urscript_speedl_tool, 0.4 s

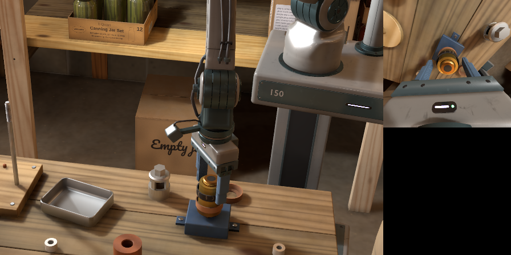R 77 776 1037, 0 100 0, -44 0 90, 73. Base. Camera 879, 3 52 85, 100 -5 0

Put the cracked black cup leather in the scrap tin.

speedl(in_tool([0.000, 0.000, 0.005, 0.00, 0.00, 0.00]), a=5)
rq_move(136)
set_base([0.000, 0.000, 0.000])
